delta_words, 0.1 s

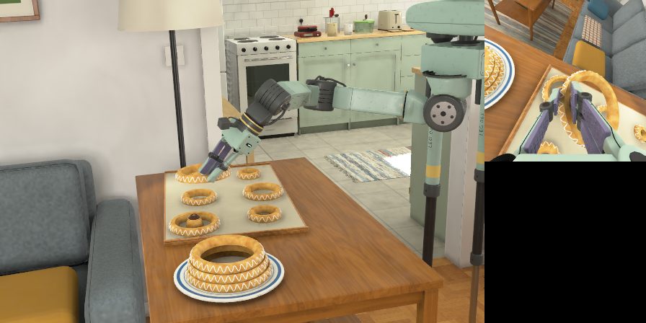R -101 449 1389, -66 75 -4, -44 -35 83, 18. Base. Camera 614, -1 29 96, 100 5 0

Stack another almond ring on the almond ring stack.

R right 17 up 3 near 52 ccw 6 close 5 B500500500
